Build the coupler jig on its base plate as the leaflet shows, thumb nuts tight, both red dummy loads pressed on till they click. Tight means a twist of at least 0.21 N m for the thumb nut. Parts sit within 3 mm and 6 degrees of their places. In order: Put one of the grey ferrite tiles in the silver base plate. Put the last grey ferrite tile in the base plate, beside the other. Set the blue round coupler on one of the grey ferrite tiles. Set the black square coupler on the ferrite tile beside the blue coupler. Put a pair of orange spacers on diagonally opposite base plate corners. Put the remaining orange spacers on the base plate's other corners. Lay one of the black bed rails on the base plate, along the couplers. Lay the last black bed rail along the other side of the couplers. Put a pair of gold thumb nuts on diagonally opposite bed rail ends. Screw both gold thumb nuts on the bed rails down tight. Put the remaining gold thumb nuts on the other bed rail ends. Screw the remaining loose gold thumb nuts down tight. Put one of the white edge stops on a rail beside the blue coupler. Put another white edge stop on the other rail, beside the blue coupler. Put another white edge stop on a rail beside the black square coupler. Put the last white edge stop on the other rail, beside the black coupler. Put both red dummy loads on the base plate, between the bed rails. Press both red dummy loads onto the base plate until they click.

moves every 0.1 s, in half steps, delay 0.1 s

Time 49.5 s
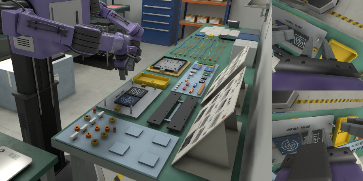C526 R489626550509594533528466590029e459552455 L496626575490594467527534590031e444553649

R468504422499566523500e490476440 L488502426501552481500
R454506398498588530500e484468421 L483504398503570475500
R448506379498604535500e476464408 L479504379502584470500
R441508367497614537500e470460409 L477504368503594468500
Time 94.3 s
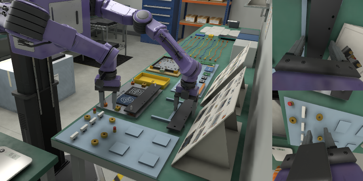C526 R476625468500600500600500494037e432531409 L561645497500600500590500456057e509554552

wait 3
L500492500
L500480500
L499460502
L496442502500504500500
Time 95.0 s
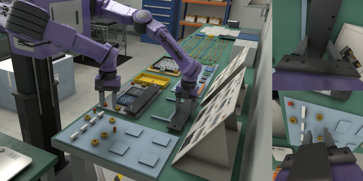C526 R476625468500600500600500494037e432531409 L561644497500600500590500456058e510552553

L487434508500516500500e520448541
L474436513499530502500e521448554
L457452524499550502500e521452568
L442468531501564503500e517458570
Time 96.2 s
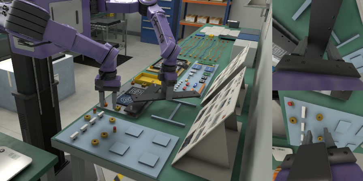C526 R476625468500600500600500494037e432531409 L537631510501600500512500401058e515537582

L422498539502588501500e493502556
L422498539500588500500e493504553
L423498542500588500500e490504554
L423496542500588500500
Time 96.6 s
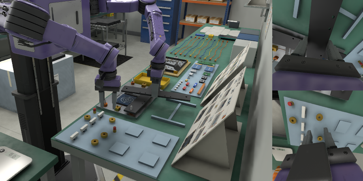C526 R476625468500600500600500494037e432530409 L525631516501600500464500407058e514537591

L423498542502588501500
L424496540502588501500
L424498540502588501500
L424498540502588501500e487510540
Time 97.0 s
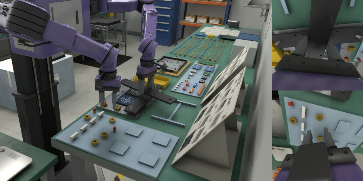C526 R476625468500600500600500494037e432531409 L513631523501600500425500434058e512537598

L424498540502588501500
L424496540502588501500
L423498542499588502500
L423498542500588500500
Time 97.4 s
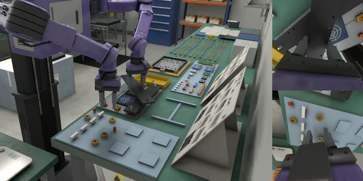C526 R476625468500600500600500494037e432531409 L502631529501600500403501477058e510538605

L424498540500586500500e486508534
L428500538502582501500e486512527
L438506530502570501500
L451512525502556501500
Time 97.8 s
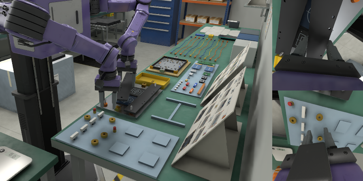C526 R476625468500600500600500494037e432531409 L490631536501600500403501524058e508540609

L469514517500536500500
L482512509
L492508504499508502500
hold
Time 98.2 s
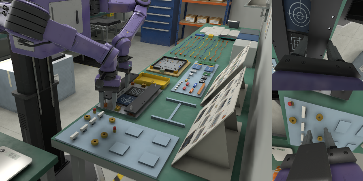C526 R476625468500600500600500494037e432531409 L485633538500600500410500543058e508541610

hold
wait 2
L498500499
L498504499
L498508499
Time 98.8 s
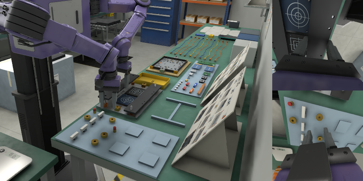C526 R476625468500600500600500494037e432531409 L485633538500600500410500544058e508541610

L498510499
L500512500
L500514500
L500514500
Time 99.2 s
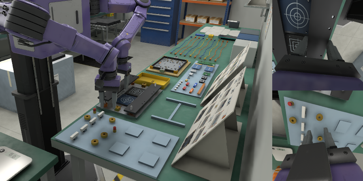C526 R476625468500600500600500494037e432531409 L485635538500600500410500544058e508542609

L499514502
L499514502
L500514500
L500516500
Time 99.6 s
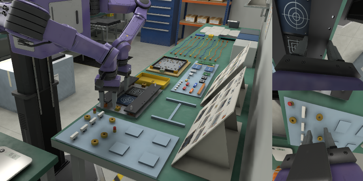C526 R476625468500600500600500494037e432531409 L485638538500600500410500544058e508543609

L500516500
L500516500
L500514500
L500498500
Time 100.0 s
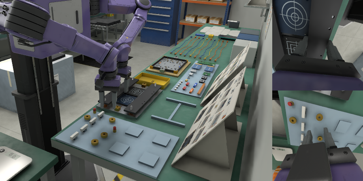C526 R476625468500600500600499494037e432530409 L485639538500600500410500544058e509544608

hold
hold
hold
hold
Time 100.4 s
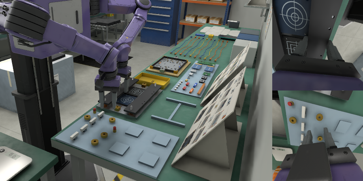C526 R476625468500600500600500494037e432531409 L485639538500600500410500544058e509543608

hold
L499500502
L497502501
L497506501
L497508501
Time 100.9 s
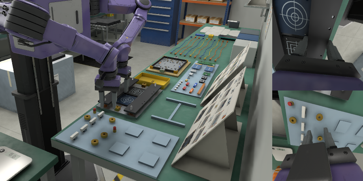C526 R476625468500600500600500494037e432530409 L485639538500600500410500544058e509543608

L497510501
L497514501
L500498500500500500500
hold
hold
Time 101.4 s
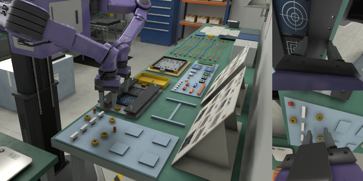C526 R476625468500600500600499494037e432531409 L485639538500600499410501544058e509543608

hold
hold
hold
L498502499502500501500
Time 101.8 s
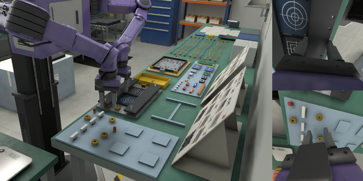C526 R476625468500600500600500494037e432531409 L485639538500600499410501544058e509543608

hold
hold
L500502500
L499500502
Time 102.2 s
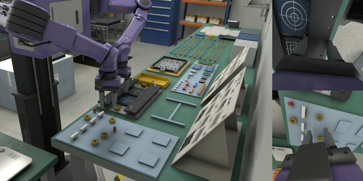C526 R476625468500600500600500494037e432530409 L485640538500600500410500544058e509543607

hold
hold
L497498501
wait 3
L497498498
hold
hold
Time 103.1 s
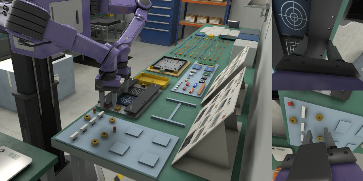C526 R476625468500600500600500494037e432531409 L484640538500600500410500544058e509543607

L498498499
L500498500
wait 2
L500500500500498500500
L499500502
hold
L499498502
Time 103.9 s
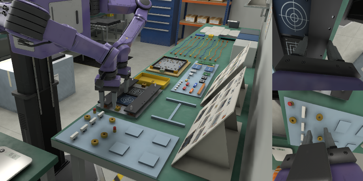C526 R476625468500600500600500494037e432531409 L484640538500600500410500544058e509543607

hold
L499498502500500500500
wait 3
L500500500
hold
hold
L498500499
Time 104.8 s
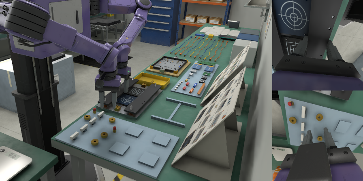C526 R476625468500600500600500494037e432531409 L484640538500600500410500544058e509543607

hold
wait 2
L499500502
L499502502
L499506502
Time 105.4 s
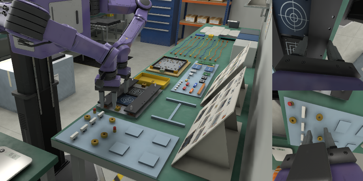C526 R476625468500600500600500494037e432531409 L484640538500600500410500544058e509544606

hold
L500506500
hold
hold
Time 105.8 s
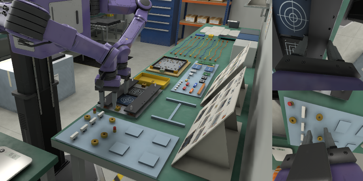C526 R476625468500600500600500494037e432531409 L484641538500600500410500544058e509544606

hold
L499500502501500498510
L499500502501500498508
hold
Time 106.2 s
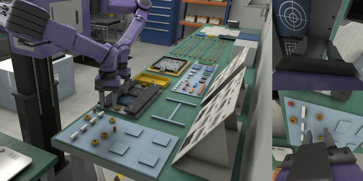C526 R476625468500600500600500494037e432531409 L484641538500600500410500544068e509544606

L500500500
hold
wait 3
R499500494500502500500 L500496500
R496504485500504500500 L500488500
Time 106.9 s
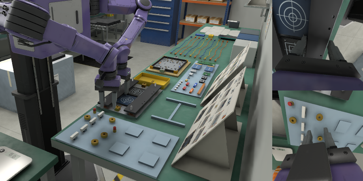C526 R476625468500600500600500494037e432531409 L484641538500600500410500544066e510544606

R491508467500510500503 L499476497500498500500
R485514444500518500500 L498460492500494500500
R479520418500528500500e438508460 L497452473500482500475e504484491
R473526394500536500500e421514453 L495450451500466500500e516482463
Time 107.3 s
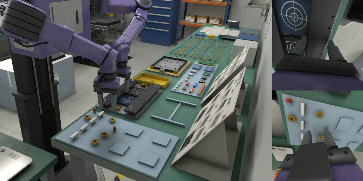C526 R475626465500600500600500490040e429531407 L484639538500600500410500543066e509542606

R471530380500540500500e409520452 L494460421500446500500e529486423
R469534376500542500500 L493474393500426500500e535490386
R472536389500536500500e435514475 L492486371500410500500e532496362
R478534409500530500500e443514477 L490494359499402502500e524500349
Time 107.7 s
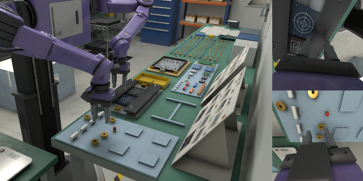C526 R470631445500600500595500468040e413534399 L483632526501600500401501514041e514540592

R485530437500520500500e463512487 L489498354499398502500e511504350
R489524463500512500500 L489500354497396501500e499504356
R495516482 L489500354498396499500e487506357
R497508493 L489500354498396499500e478506366
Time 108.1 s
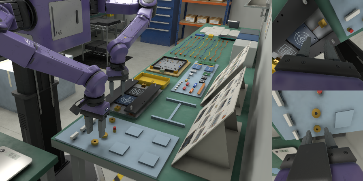C526 R467636435500600500590500457040e408536397 L482631503500600501408500461041e515540568

L490502359498402499500e469506372
L491510372498412499500e465512388
L493516398498428499500
L497526427498448499500
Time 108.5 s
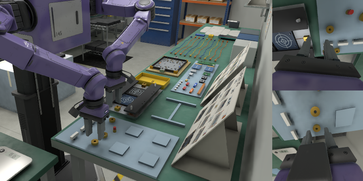C526 R467637434500600500590500457040e408536397 L480632482500600501440501420041e510542549

L499528456497468501500
L500526478497484501500
L503518492
hold
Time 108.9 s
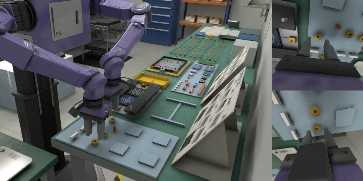C526 R467637435500600500590500457040e408536397 L479636474500600500456500410041e507544544

hold
L500502500
hold
hold
R499512502 L500512500
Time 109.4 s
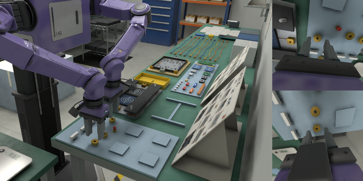C526 R467637435500600500590500457040e408536397 L480637474500600500456500410041e507545544

R498524503 L499524502
R498538503500502500500 L499540502
R498546503 L500546500e493530495
R499542502 L500542500e493528495
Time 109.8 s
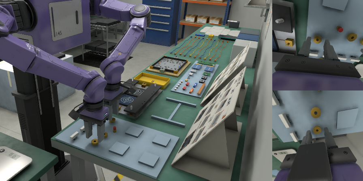C526 R467641435500600500590500457040e409537397 L479641474500600500456500410041e507546544

R499532502 L500532500e496524499
R500518500
hold
L500502500
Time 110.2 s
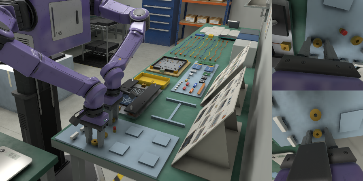C526 R467646435500600500590500456040e412540398 L479646474500600500456500410041e506550543

R500500500500500500472 L500500500500500500472
hold
hold
hold
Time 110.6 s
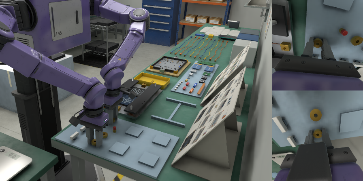C526 R467646435500600500590500456026e412540398 L479646474500600500456500410027e506550543

R500498500
R500492500 L500492500
R500480500 L500482500
R499462502 L502462501
R499444504500498500500 L502444504500498500500
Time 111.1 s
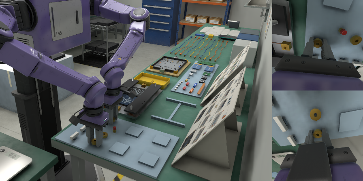C526 R467644435500600500590500456026e411538398 L479644474500600500456500410027e506549543

R500432514500494500500e480472494 L509432516500492500500e517456521
R501432527500486500500e488474496 L519432532500486500500e524452539
R500446549500476500500e509478504 L535446558500476500500e533456562
R501462569499466502500e529486510 L551462581502466501500e536460581
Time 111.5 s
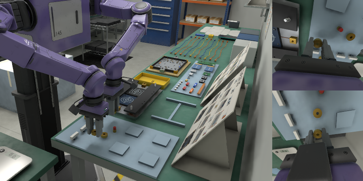C526 R467634437501600500592499460026e408535397 L481635477500600500460500408027e508543546

R501480586499458502500 L562480601502458501500e533466600
R502490596499452502500 L570490614502452501500e529472613
R500496602500450500500 L572496620503450499500e524472621
R501496605501448498500 L574496622500448500500e514480624
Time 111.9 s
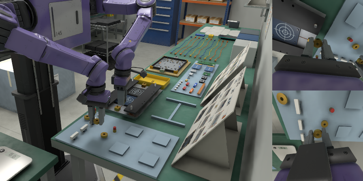C526 R467631452500600499599500485026e417533400 L492631494500600500485499401027e514537565

R501498605501448498500 L574498622501448498500e506480628
R502498603500448500500 L574498622500448500500e497484624
R502496603500448500500 L574498622502448501500e489486626
R499498604500448500500 L576498623502448501500e480490627
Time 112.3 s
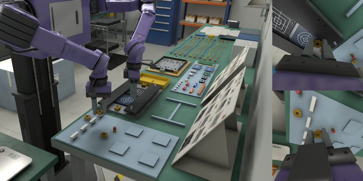C526 R468630468500600499599500513026e429534407 L504630513500600499513499401027e515534585

R501498605500448500500 L576498623502448501500e472496622
R500498602500448500500 L574498622503448499500e465498621
R502496603500450500500 L573498623503448499500
R500498602502450501500 L574498622503448499500
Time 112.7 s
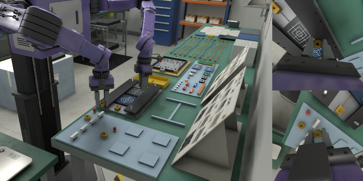C526 R468630484500600499592500540026e441535416 L516630531500600500540500408027e510533604

R500498602503450499500 L574500619500450500500
R500502595503452499500e552518572 L568502613500452500500
R501506583501460498500e543524561 L558508596500460500500
R500510563500468500500e532522552 L547510576501468498500
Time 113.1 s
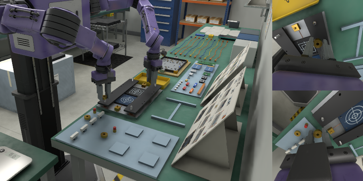C526 R468630500500600500578500563026e450537427 L527630549500600499562500422027e503534619

R500514542500480500500e521520536 L529514549503478499500
R500514522500488500500 L518514527
hold
L502504504500498500500
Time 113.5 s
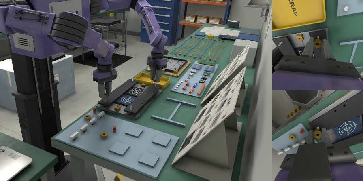C526 R469633505500600499572500570026e453540432 L531632556500600500569500428027e501535621

hold
R499500502
hold
hold
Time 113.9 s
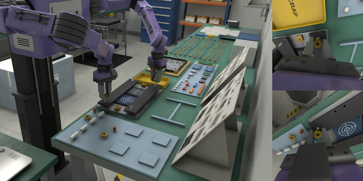C526 R469633505500600499572500570026e453540432 L531632556500600500570500428027e500535622

R500502500 L501502498
R500504500 L502504497
R499508502 L502508497
R499510502 L501510498
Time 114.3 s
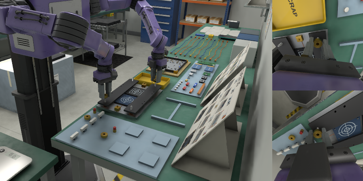C526 R469633505500600499572500570026e453540433 L531633556500600500570500428027e501535621

R499512502 L500512500
R500512500 L500514500
R500512500 L498514499
R500514500 L498514499
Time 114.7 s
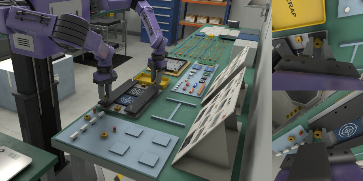C526 R469635505500600499572500570026e453541433 L532635556500600500570500428027e502536620

R500514500 L500514500
R500514500 L500514500
R500512500 L500512500
hold
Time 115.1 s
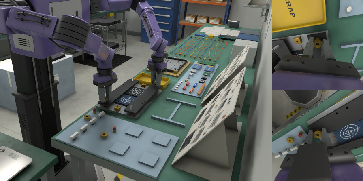C526 R469637505500600499572500570026e453543434 L532637555500600500570500428027e502536619

hold
R500500500 L500498500
hold
hold
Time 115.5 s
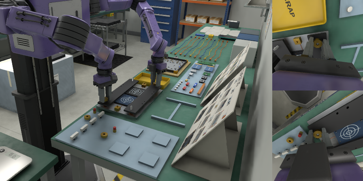C526 R469638505500600499572500570026e453543434 L531638556500600500570500428027e502536619

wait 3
R500500500503542499500 L500498500500526500500
R500500500503586499500e502488504 L500498500500552500500
R500500500501624498500e504486508 L500498500500574500500
R500500500500638500500 L500498500500582500500
